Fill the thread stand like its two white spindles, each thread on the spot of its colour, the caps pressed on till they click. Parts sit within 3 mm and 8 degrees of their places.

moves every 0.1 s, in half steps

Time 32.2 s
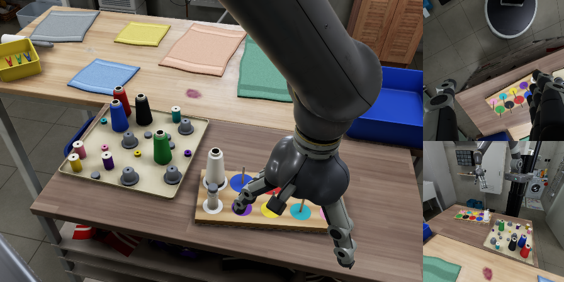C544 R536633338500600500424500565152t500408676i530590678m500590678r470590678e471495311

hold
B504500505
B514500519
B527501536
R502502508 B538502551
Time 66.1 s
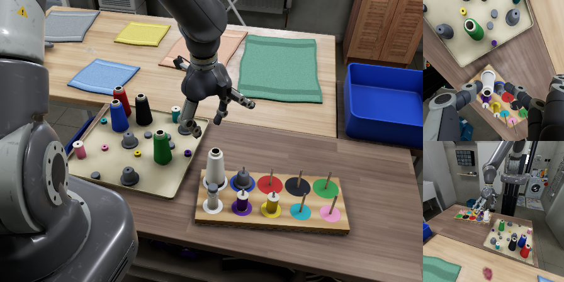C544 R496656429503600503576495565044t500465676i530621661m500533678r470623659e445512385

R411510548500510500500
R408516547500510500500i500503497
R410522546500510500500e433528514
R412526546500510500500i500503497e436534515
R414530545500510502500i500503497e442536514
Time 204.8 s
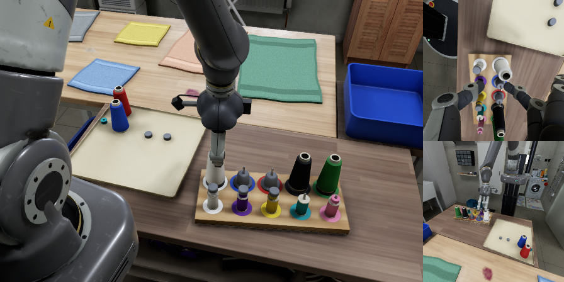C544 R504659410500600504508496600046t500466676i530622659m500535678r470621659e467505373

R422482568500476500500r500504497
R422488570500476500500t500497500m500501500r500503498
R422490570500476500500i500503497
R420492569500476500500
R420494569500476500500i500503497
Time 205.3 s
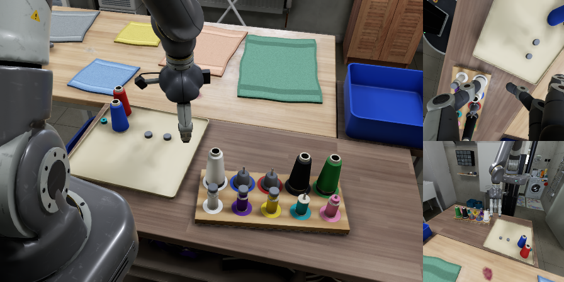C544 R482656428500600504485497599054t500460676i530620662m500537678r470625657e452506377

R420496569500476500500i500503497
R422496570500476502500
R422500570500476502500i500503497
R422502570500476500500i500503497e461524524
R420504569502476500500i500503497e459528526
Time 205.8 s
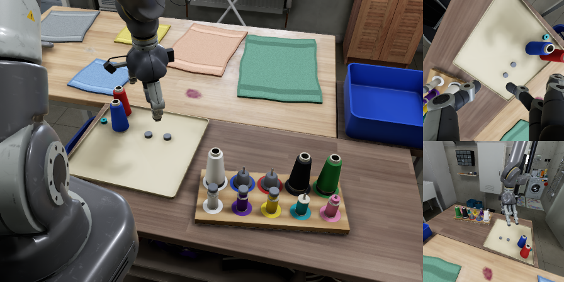C544 R460655448499600503462497593053t500460676i530617664m500537678r470625657e442511383

R420504569502476501500e465530525
R422508568500478502500i500505496e468534528
R424512568500476500500
R424518570502476500500i500506495
R424522568502478500500i500505496
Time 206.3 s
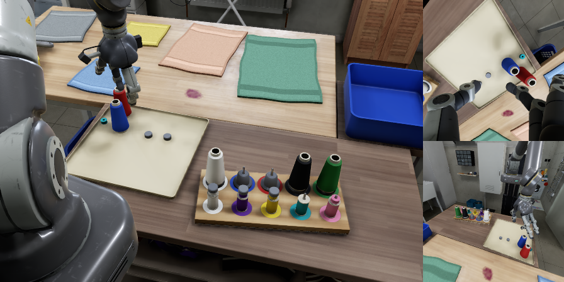C544 R439659467499600502443497582053t500460676i530621661m500537678r470625657e432522391

R434528557502480501500i500505496
R447532546502484501500
R468532530502490501500
R483526514i500502498
R497514503500498500500
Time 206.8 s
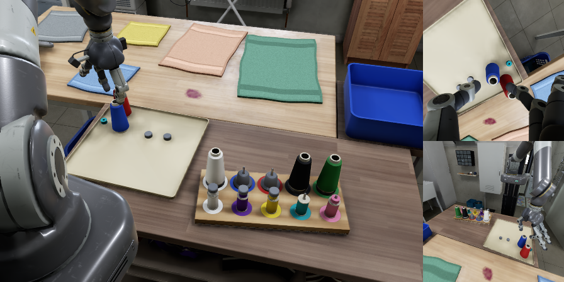C544 R428666476498600502434497575054t500460676i530623659m500537678r470625657e428533398

R500504500
hold
hold
R502510501
R503524503
R502538501
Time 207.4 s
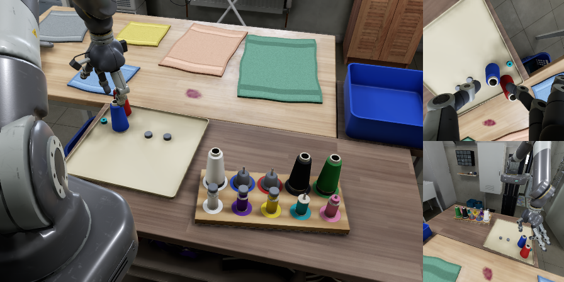C544 R428669476498600502434497575054t500460676i530623659m500537678r470625657e428536399

R500544500
R500542500
R500534500t500505500i500502498m500496500
R502524500m500495500
R502514500t500505500m500495500
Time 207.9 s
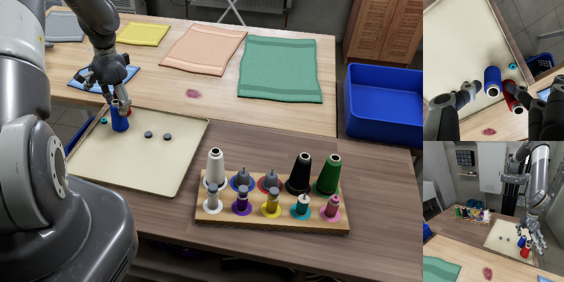C544 R428679476498600502434497575048t500463676i530622659m500534678r470625657e428542402

Rt500505500m500495500
Rt500505500m500495500
Rt500505500m500495500
Rt500505500m500495500
Rt500503499m500496499
Rt500507497i500499500m500488496r500497503
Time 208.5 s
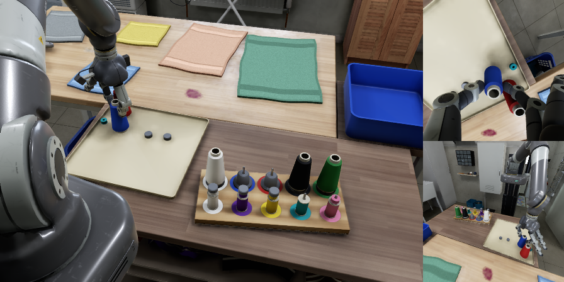C544 R428680476498600502434497575036t500469676i530622659m500529679r470625657e428543403

Rt500512496i500496503m500481493r500493506
Rt500513496i500493506m500479493r500491508
R500496500t500514496i500494504r500492506
R501484498i500495503r500492506
R509468494i500496503r500492506
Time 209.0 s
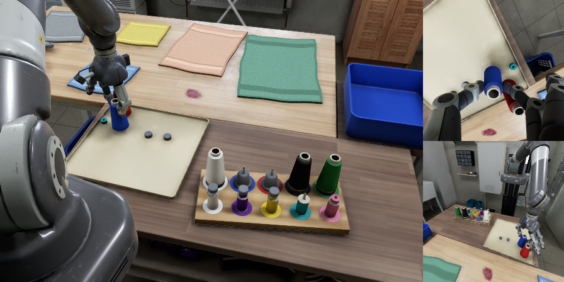C544 R428679476498600502434497575033t500470676i530611668m500527678r470614666e429542402

R525450484i500492505r500492505
R541434474e516438472
R557430462i500497502r500497502e525430465
R569434454i500497501r500494503e534432463
R578442450e540436462
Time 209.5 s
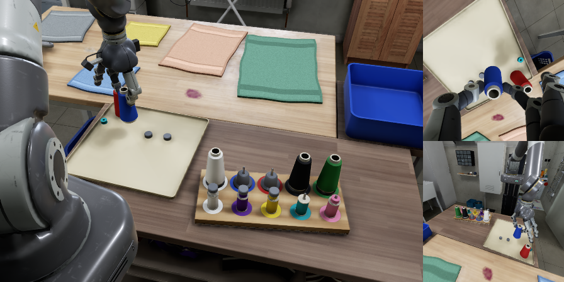C544 R441662468498600503434496575033t500470676i530604673m500527678r470605672e435525394

R582448447i500498501r500497502e542442461
R583452445i500496502r500496502e542448461
R583456445e542452461
R585460444r500499500e542458461
R587464444i500497501r500499500e540462462
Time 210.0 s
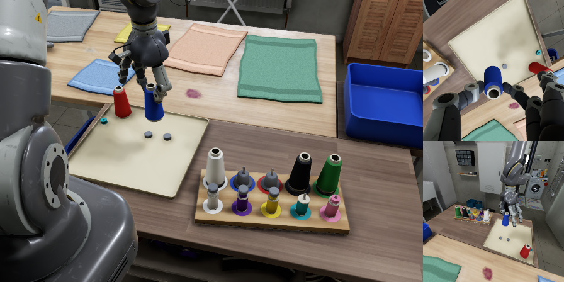C544 R463649453498600503434496575033t500470676i530598675m500527678r470598675e447511383

R589468443r500498501e541466463
R589472442e541470463
R589476442i500498501r500497501e539476466
R589478442e538480468
R591484441e538484470
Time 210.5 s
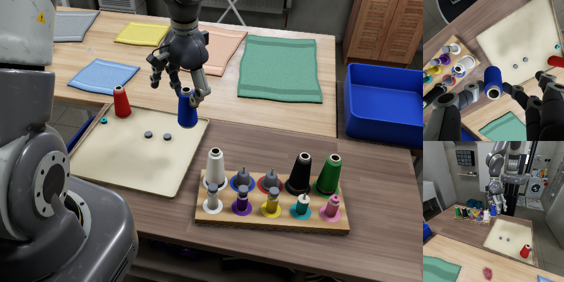C544 R488642437498600503434496575033t500470676i530595676m500527678r470595676e458503373

R591490441e541488474
R591496441e542494478
R591506441e543500483
R587522444e548508493
R580536448e551516500
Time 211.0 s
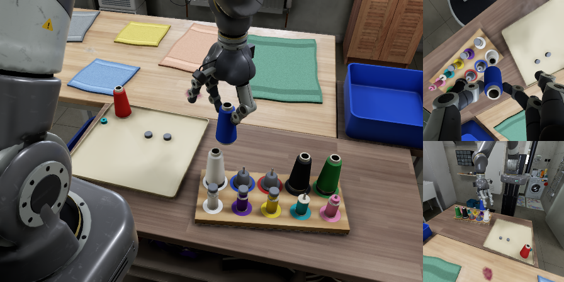C544 R513643421498600503434496575033t500470676i530594677m500527678r470594676e470502368

R560548461e546524510
R538552477e537528516
R518544489e525524517
R507532494e513516513
R501516498
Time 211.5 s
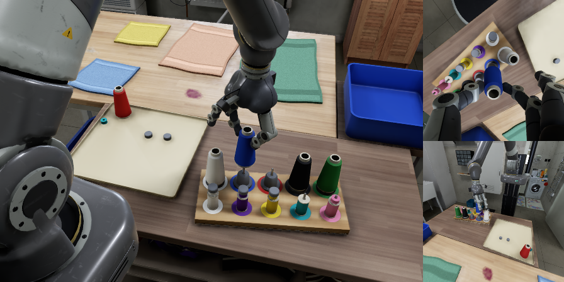C544 R522655415498600502434497575033t500470676i530594677m500527678r470594676e480508371

hold
hold
hold
R500512500
R498526499
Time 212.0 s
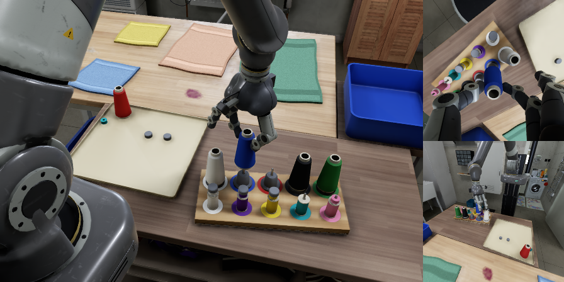C544 R522656415498600502434497575033t500470676i530594677m500527678r470594676e480509372

R498536499
R498540500
R500540502
R500538500
R500536498
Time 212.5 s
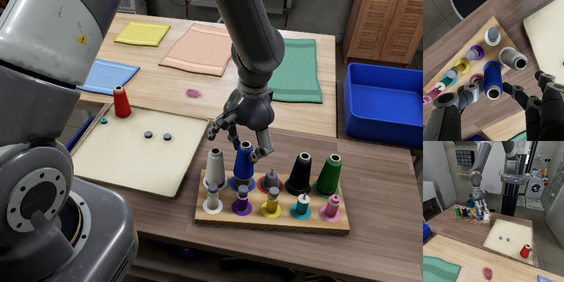C544 R522667415498600502434497575033t500470676i530594677m500527678r470594676e484515376

R500532500
R500524500
R500514500
R500506500
hold
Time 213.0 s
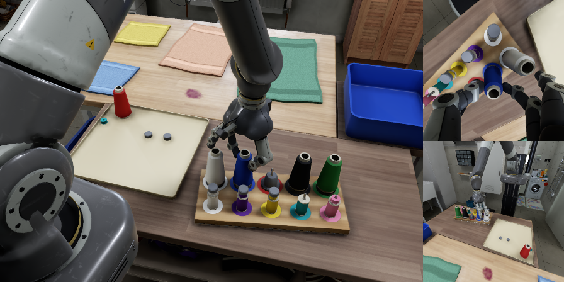C544 R522673415498600502434497575033t500470676i530594677m500527678r470594676e487519378

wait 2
Rt500507498m500490497
Rt500499500m500499500
Rt500498500m500501500
Rt500497500m500502500
Rt500497500m500503500
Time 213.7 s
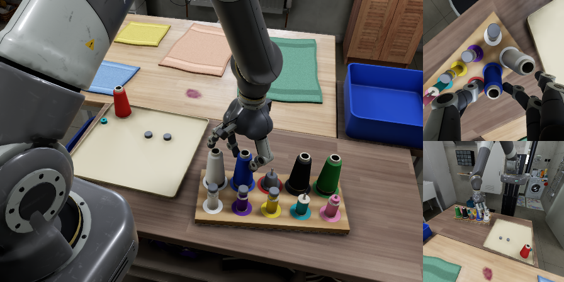C544 R522673415498600502434497575038t500468676i530594677m500529678r470594676e487519378

Rt500498500
Ri500510495r500510495
Ri500517491m500501500r500517491
R500492498t500495500i500523486m500506500r500517490
R500476498r500516489
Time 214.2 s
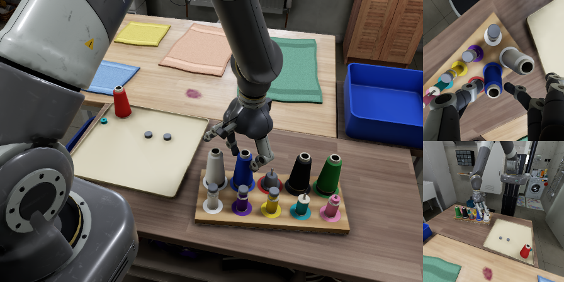C544 R522672415498600502434497575047t500464676i530615665m500534678r470611667e487519378

R491462504t500505500i500514489m500495500r500515488
R475452514502498501500t500505500m500495500
R456454529t500505500m500495500
R434462543500496502500t500505500m500495500e448478504
R418476551501494504500t500501500i500501499m500498500e446486513
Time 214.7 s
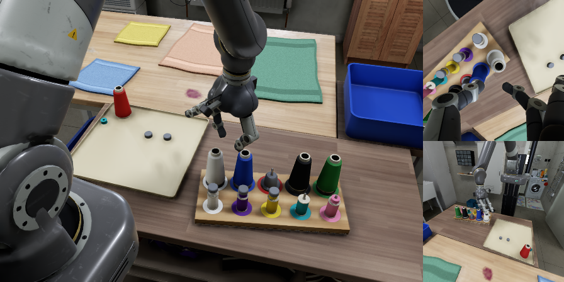C544 R511660422497600504432495573036t500469676i530624658m500528678r470624657e478511375

R412486554503494503500t500505499i500499501m500491498r500499502
R415494556503494503500t500502500i500501499m500497499r500501500
R415500556503494503500t500507498i500499501m500490497r500496504
R411504557503494503500t500501500i500501499m500499500r500499500
R413506556503494503500i500502498m500503502r500501499
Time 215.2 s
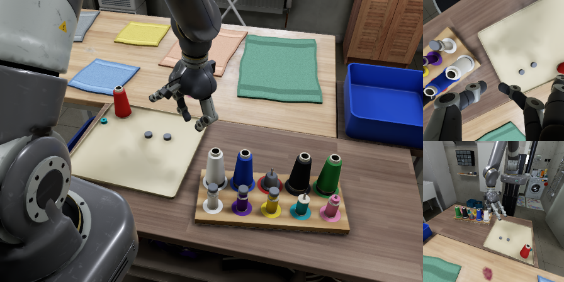C544 R486660437494600506429491569024t500474675i530623659m500521676r470622659e466511380

R412508554503492503500m500505502
R414510554503494503500t500499501
R414512554503494503500i500503497
R413514556505494503500m500501500e457522527
R412518554505494503500
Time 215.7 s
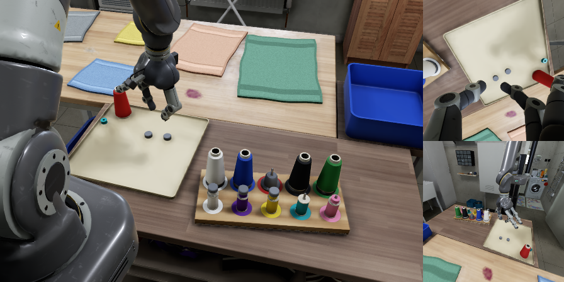C544 R462663452491599508425488565030t500472676i530622659m500525678r470625657e455516387

R414518554503494503500
R416520553503494503500
R416522553503494503500
R414524554505494503500
R416526553505494503500
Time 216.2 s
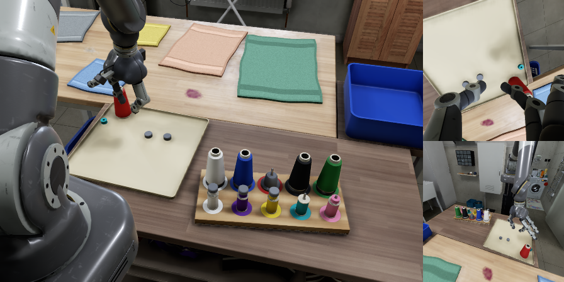C544 R438669467487599510422484560030t500472676i530622659m500526678r470625657e444525395

R418528553503494503500
R418530553503494503500e457552527
R418534553505494503500e457556525
R420538550505494503500e461560524
R429540546503494503500
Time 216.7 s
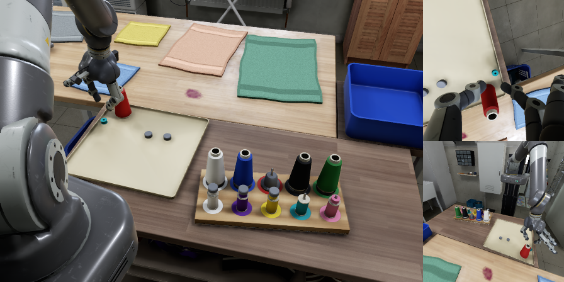C544 R416679481484598510419481555030t500472676i530622659m500526678r470625657e433541402

R441544539503496503500
R459542526503496503500
R477534516
R492520508
R499508502
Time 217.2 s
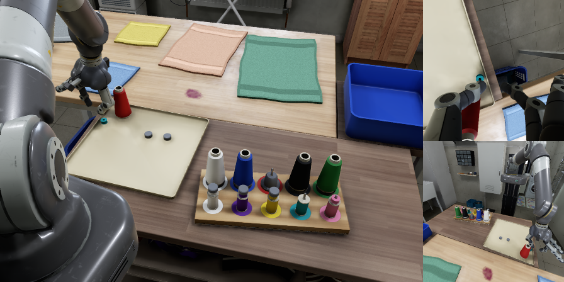C544 R408688487483598511418479553030t500472676i530622659m500526678r470625657e428554406

hold
hold
hold
hold
R500508500
R500516500
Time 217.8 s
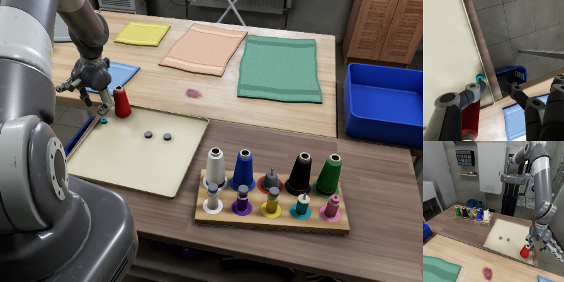C544 R408688487482598511418479553030t500472676i530622659m500526678r470625657e429554406

R500520500
R500518502
R500514500
R501512498
R506506499
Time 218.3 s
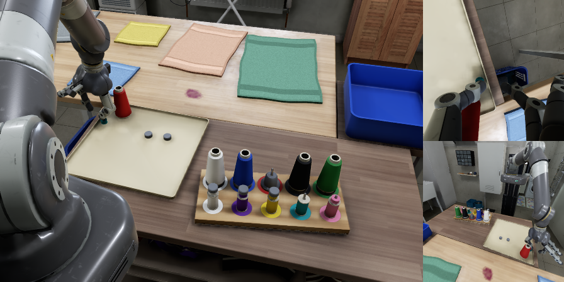C544 R408693487482598511418479553030t500473676i530622659m500526678r470625657e429558407

R510502498
R514502497t500499500
R517502494
R521502493
R521500495t500497501
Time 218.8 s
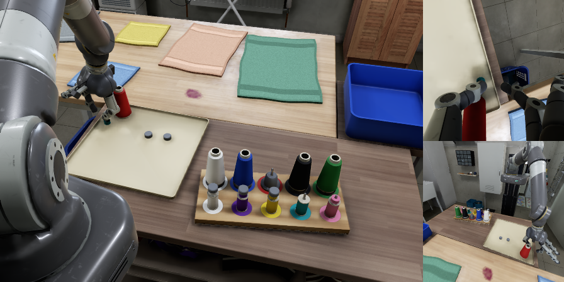C544 R412693486482598511418479553029t500474675i530622659m500526678r470625657e431557407

R521500495
R519500493
R515502494t500497501
R510500498
R506494499
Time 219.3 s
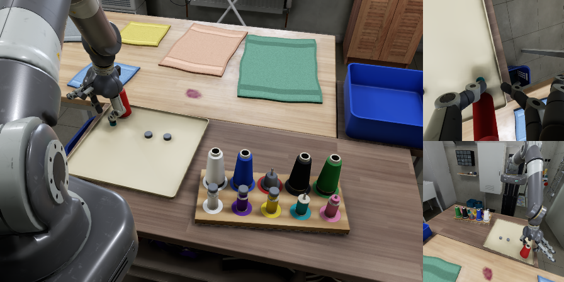C544 R416693485482598511418479553030t500473676i530622659m500526678r470625657e434555407

R504488499500500498500t500497501
R509488494493500489500t500499500
R518494488487500479500t500501500
R518504488484500475500
R516508488487500479500
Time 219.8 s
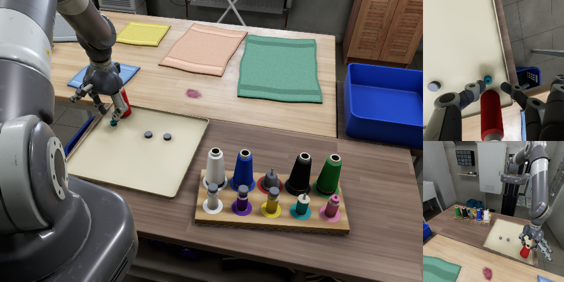C544 R420691482495600503416494554031t500471676i530622659m500526678r470625657e426556407

R511506493493500487500
hold
R502498500
hold
R500500500
R500506500
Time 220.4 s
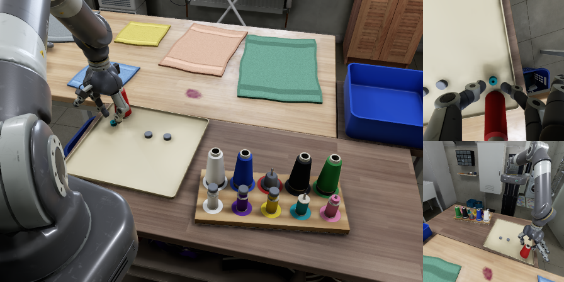C544 R421692481500600500416500554031t500472676i530622659m500526678r470625657e423558406

R501514498
R501520498
R502522500t500505500i500502498m500496500
R500518500t500506500m500495500
R500510500t500506500m500495500
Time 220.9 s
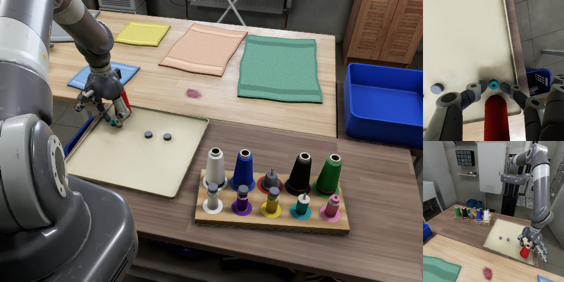C544 R421697481500600500416500554025t500475676i530622660m500523678r470625657e424562407

Rt500506500i500503497m500495500
Rt500506500m500495500
Rt500503500m500499500
R498504500t500503498i500503498m500495498r500498502
Rt500505498i500499501m500492497r500494505
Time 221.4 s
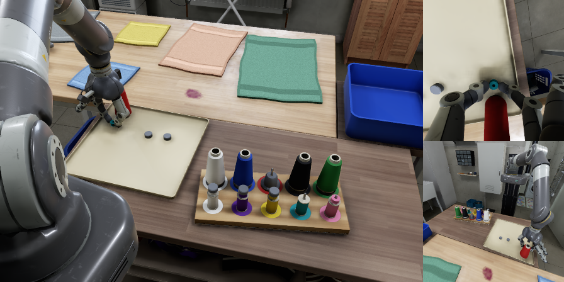C544 R422697481501600500416500554018t500479677i530622660m500520678r470625657e424562407

Ri500495504m500493497r500493506
Rt500506498i500493506m500492497r500493506
R500502498500500500500i500494505m500493498r500492506
Ri500495504r500493505
R500502500
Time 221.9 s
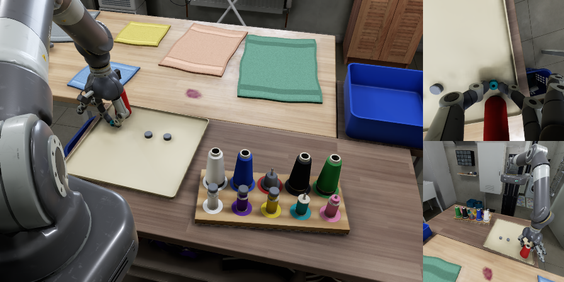C544 R421697481501600500416501554016t500479676i530615666m500519678r470613667e423562407

R500500500r500495503
R500488500r500495503
R502468500r500494503
R503440497r500495503e496454491
R511420493e494436483
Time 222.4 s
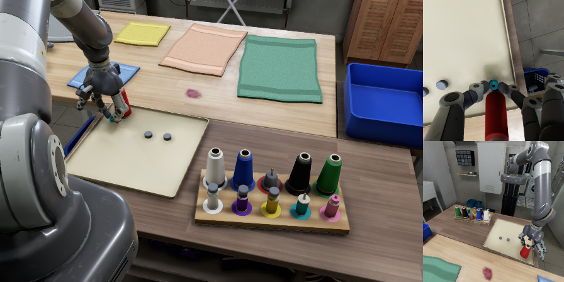C544 R422690481501600500416500554016t500480676i530613667m500519678r470605671e423557406

R527412483500502500500
R542412471
R560420461498504500500
R571432454498506499500
R578444448498506499500
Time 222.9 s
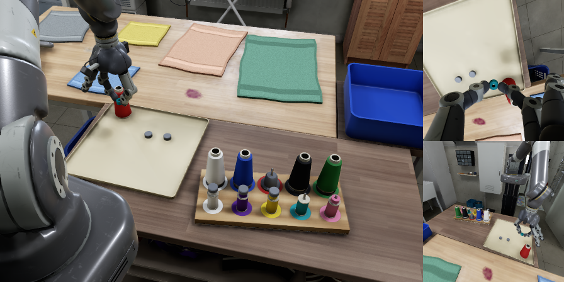C544 R434668473500600501418500557016t500480676i530613667m500519678r470604672e429534398

R583452445498504500500
R587460444498504500500
R589466442498506499500
R587472442498506499500e536458471
R589476442498506500500e537464473
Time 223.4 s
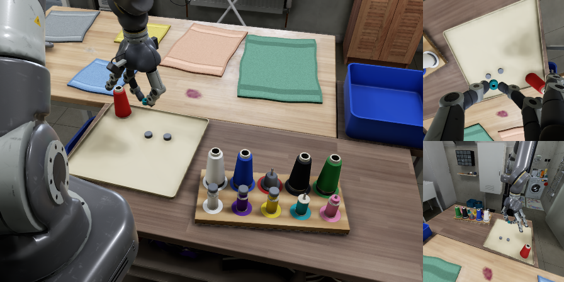C544 R458658457501600500420500560016t500480676i530613667m500519678r470604672e441518390

R591480441498506500500e541468474
R591484441
R591486441500504498500
R589488442500506498500
R591492441500506500500
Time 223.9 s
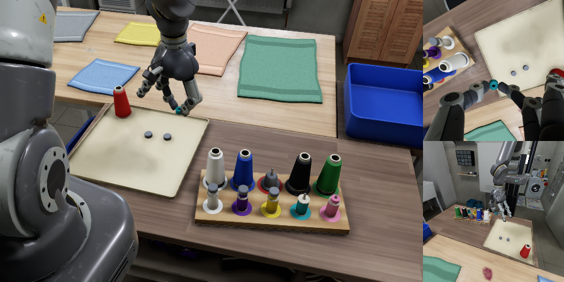C544 R482653441501600500423500564016t500480676i530613667m500519678r470604672e453510382

R591494441498506500500
R590496439498506500500
R590498439500506498500e543494481
R591502441500506498500e543498483
R591504441498506500500e548500484
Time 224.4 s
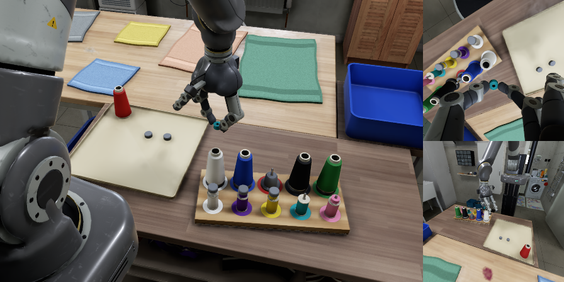C544 R507652424501600500427500568016t500480676i530613667m500519678r470604672e467507376

R591506441498506500500e552504483
R590508439500506498500e552506483
R590512439500506498500e553510483
R589514442500506500500e556514484
R589520442e558520486
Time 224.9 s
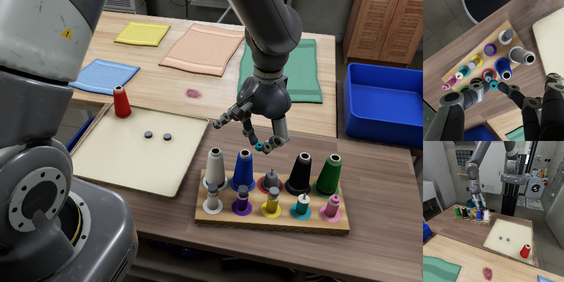C544 R532655408500600500431501572016t500480676i530613667m500519678r470604672e482510371

R589526442500504500500e558524486
R585532444500506500500e561530487
R580538448500506500500e561534487
R566546457501504498500e554536493
R546548468e545536497
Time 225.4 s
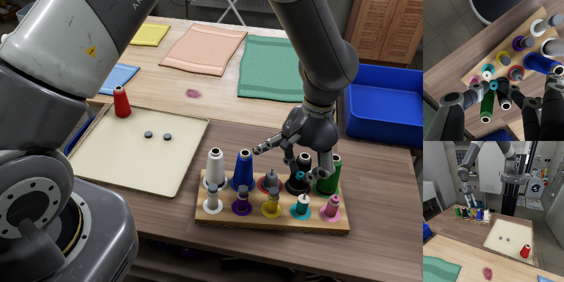C544 R555665394500600500434500575016t500480676i530613667m500519678r470604672e499519368

R523542484500502498500
R507532496
R500516500
hold
hold
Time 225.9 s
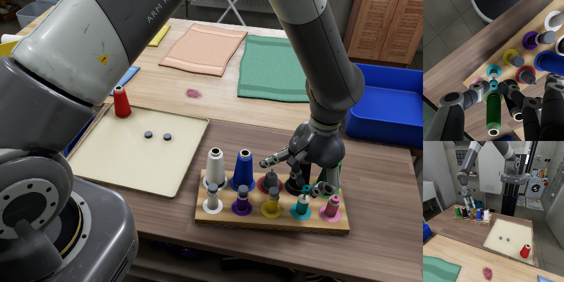C544 R558672391500600500434501576016t500480676i530613667m500519678r470604672e503524369

Rt500504499m500492497r500499500
R500502502
R500506502
R498510500
R498510500
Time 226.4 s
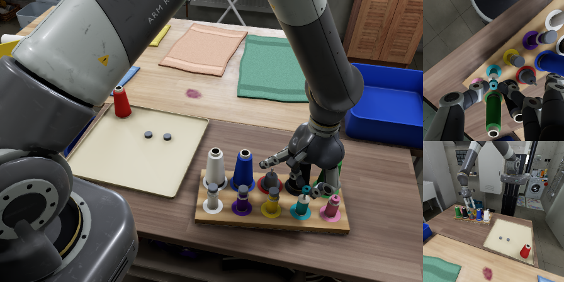C544 R558673392501600500434501576016t500479676i530613667m500519678r470603672e504524369

R500508500
R502508500
R500508500
R500512500
R500514500
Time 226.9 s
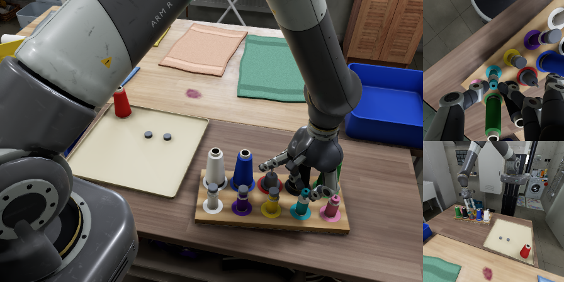C544 R558676392501600500434501576016t500479676i530613667m500519678r470603672e505526370

R500516500
R500514500
R500512500
R500508500
R500504500
